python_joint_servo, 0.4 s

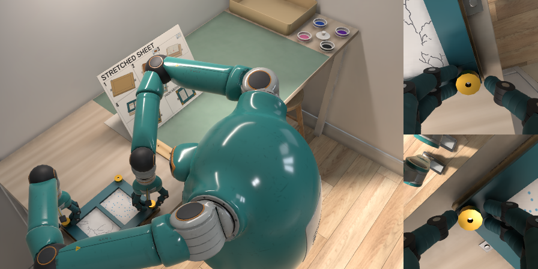R joints 93 24 -93 113 -101 73 -103, 281 35 848, 1 0 -100, 84 55 1, 30, tips 0 -24 145, 12 23 147, -12 23 147. L joints 72 49 -69 85 -101 82 103, 507 195 848, 1 1 -100, 62 79 1, 30, tips 0 24 145, 12 -23 147, -12 -23 147. Torso joints 486. Base. Camera -166 633 1990, 27 -61 -74, -93 -38 -2
right.servo_j([1.632, 0.413, -1.623, 1.980, -1.757, 1.267, -1.796])
right.gripper.move(0.030)
right.move_thumb(0.000, -0.024, 0.145)
right.move_index(0.012, 0.023, 0.147)
right.move_middle(-0.012, 0.023, 0.147)
left.servo_j([1.263, 0.855, -1.204, 1.491, -1.766, 1.439, 1.792])
left.gripper.move(0.030)
left.move_thumb(0.000, 0.024, 0.145)
left.move_index(0.012, -0.023, 0.147)
left.move_middle(-0.012, -0.023, 0.147)
torso.move(0.486)
base.move(0.000, 0.000, 0.000)

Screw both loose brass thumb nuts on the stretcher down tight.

right.servo_j([1.680, 0.410, -1.666, 1.974, -1.724, 1.208, -2.700])
right.gripper.move(0.021)
right.move_thumb(0.000, -0.023, 0.146)
right.move_index(0.012, 0.015, 0.147)
right.move_middle(-0.012, 0.014, 0.147)
left.servo_j([1.227, 0.837, -1.143, 1.486, -1.804, 1.480, 2.688])
left.gripper.move(0.018)
left.move_thumb(0.000, 0.017, 0.145)
left.move_index(0.012, -0.019, 0.147)
left.move_middle(-0.012, -0.015, 0.147)
